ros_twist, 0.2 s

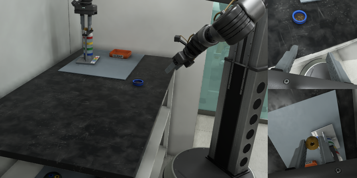R 542 -547 1016, 0 0 -100, 66 -75 0, 26. L 298 -92 894, 16 -63 -76, -97 -26 0, 62. Base. Camera 1145 935 1348, -49 -78 -39, -86 51 4

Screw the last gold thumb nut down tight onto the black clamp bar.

right_twist: {linear: {x: -0.071, y: -0.203, z: -0.002}, angular: {x: -0.01, y: 0.01, z: 1.60}}
right_gripper: {position: 0.019}
left_twist: {linear: {x: 0.000, y: 0.000, z: 0.000}, angular: {x: 0.00, y: 0.00, z: 0.00}}
left_gripper: {position: 0.062}
cmd_vel: {linear: {x: 0.000, y: 0.000}, angular: {z: 0.00}}
